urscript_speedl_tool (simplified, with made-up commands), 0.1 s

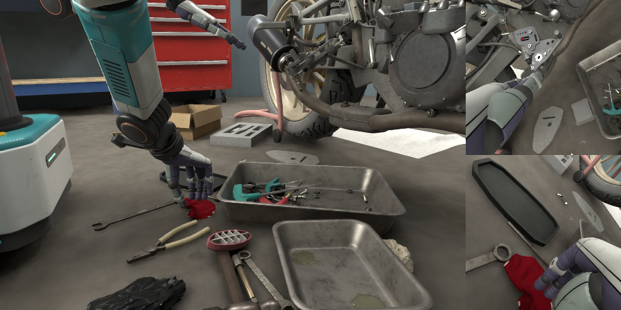R -104 278 576, 6 100 -6, 47 2 88, 26, tips 15 27 122, 21 68 123, 4 68 123, -13 69 120, -27 70 108. L -72 -22 800, 0 100 0, -100 0 -8, 27, tips 55 -104 74, 27 -141 91, 5 -150 97, -17 -141 93, -40 -120 81. Camera 320, -1 30 95, 100 2 0

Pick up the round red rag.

right: speedl(in_tool([-0.004, 0.004, 0.059, -0.02, 0.03, 0.21]), a=5)
right: rq_move(185)
right: set_thumb([0.000, 0.000, 0.000])
right: set_index([0.000, 0.000, 0.000])
right: set_middle([0.000, 0.000, 0.000])
right: set_ring([0.000, 0.000, 0.000])
right: set_little([0.000, 0.000, 0.000])
left: speedl(in_tool([0.000, 0.000, 0.000, 0.00, 0.00, 0.00]), a=5)
left: rq_move(182)
left: set_thumb([0.000, 0.000, 0.000])
left: set_index([0.000, 0.000, 0.000])
left: set_middle([0.000, 0.000, 0.000])
left: set_ring([0.000, 0.000, 0.000])
left: set_little([0.000, 0.000, 0.000])
